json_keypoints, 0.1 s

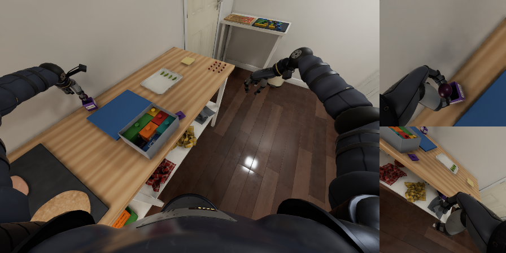R 649 -360 124, -1 1 -100, 57 82 0, 26, tips 15 26 124, 23 67 126, 7 68 125, -10 41 66, -22 39 59. L 690 566 90, 0 0 -100, -77 -63 0, 33, tips 15 -21 125, 24 -69 126, 7 -69 126, -10 -41 60, -21 -41 54. Base. Camera 123 -3 571, 57 -3 -82, -5 -100 0
{"right": {"points": [650.4, -361.4, 244.0, 635.6, -378.8, 123.9, 661.9, -340.5, 124.1], "thumb": [14.7, 26.0, 124.3], "index": [23.4, 67.0, 125.8], "middle": [6.6, 67.8, 125.4], "ring": [-10.1, 40.7, 65.9], "little": [-21.6, 38.8, 59.4]}, "left": {"points": [690.0, 566.4, 209.6, 669.1, 549.7, 89.7, 709.9, 583.1, 89.5], "thumb": [15.0, -21.1, 124.6], "index": [23.7, -69.0, 125.5], "middle": [6.7, -68.6, 125.6], "ring": [-9.5, -41.1, 59.7], "little": [-21.4, -40.7, 53.7]}, "base": [0.0, 0.0, 0.000]}

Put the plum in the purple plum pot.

{"right": {"points": [649.8, -361.8, 244.2, 635.1, -379.2, 124.1, 661.4, -340.8, 124.3], "thumb": [14.8, 25.4, 125.0], "middle": [6.6, 67.7, 125.5], "ring": [-10.2, 40.7, 66.0], "little": [-21.3, 38.6, 58.8]}, "left": {"points": [690.8, 566.1, 209.4, 676.4, 554.4, 89.3, 705.7, 578.4, 89.5], "thumb": [15.7, -27.6, 123.7], "index": [23.8, -65.0, 125.0], "middle": [6.6, -65.8, 124.8], "ring": [-9.6, -41.2, 59.6], "little": [-20.7, -39.9, 54.4]}}
